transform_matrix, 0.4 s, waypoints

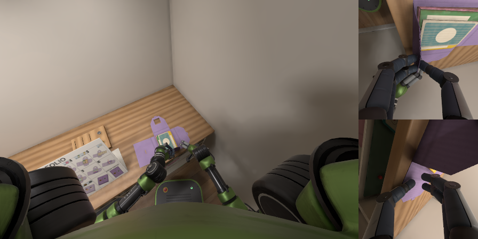R 404 -52 846, 60 55 -58, 17 61 77, 12, tips 0 -15 145, 12 15 147, -12 14 146. L 348 34 908, 41 -40 -82, 89 38 26, 0, tips 0 7 141, 12 -10 145, -12 -7 143. Base. Camera 99 -4 1667, 53 -3 -85, -6 -100 0
right matrix: -0.779 0.172 0.603 0.404 0.564 0.615 0.552 -0.052 -0.276 0.770 -0.576 0.846; gripper: 0.012; thumb: 0.000 -0.015 0.145; index: 0.012 0.015 0.147; middle: -0.012 0.014 0.146
left matrix: -0.207 0.889 0.409 0.348 0.836 0.378 -0.398 0.034 -0.508 0.259 -0.821 0.908; gripper: 0.000; thumb: 0.000 0.007 0.141; index: 0.012 -0.010 0.145; middle: -0.012 -0.007 0.143
base: 0.000 0.000 0.000

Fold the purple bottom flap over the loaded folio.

right matrix: -0.780 0.176 0.601 0.403 0.563 0.616 0.551 -0.052 -0.273 0.768 -0.579 0.844; gripper: 0.019; thumb: 0.000 -0.022 0.147; index: 0.012 0.014 0.146; middle: -0.012 0.015 0.146
left matrix: -0.365 0.919 0.151 0.348 0.767 0.389 -0.510 0.034 -0.527 -0.071 -0.847 0.902; thumb: 0.000 -0.002 0.137; index: 0.012 0.002 0.140; middle: -0.012 0.001 0.140
